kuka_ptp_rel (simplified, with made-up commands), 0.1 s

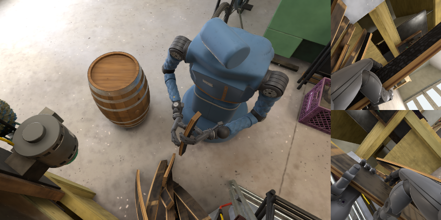R joints 11 25 -36 118 -64 -11 160, 525 -30 528, 36 93 -8, 93 -36 2, 83, tips 17 -3 124, 28 97 125, 6 96 125, -17 97 121. L joints 17 9 -28 123 60 -25 42, 528 -42 631, 4 -99 10, -100 -4 2, 30, tips 17 -23 122, 26 -73 123, 6 -67 122, -15 -71 120. Torso joints 13. Camera 937 116 1618, -41 -27 -87, -51 86 -3

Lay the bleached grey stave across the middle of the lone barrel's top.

R: PTP_REL {A1 0.43, A2 -0.96, A3 -0.30, A4 -0.75, A5 0.66, A6 0.00, A7 -1.16}
R: GRIP(76.3)
R: SET_thumb({thumb_x 0.0, thumb_y 4.0, thumb_z 0.0})
R: SET_index({index_x -0.2, index_y -4.6, index_z 0.1})
R: SET_middle({middle_x 0.0, middle_y -3.0, middle_z 0.0})
R: SET_ring({ring_x -0.2, ring_y -4.7, ring_z 0.1})
L: PTP_REL {A1 0.01, A2 0.12, A3 -0.08, A4 -0.17, A5 0.21, A6 0.20, A7 -0.15}
L: GRIP(14.9)
SET_torso({t1 0.9})
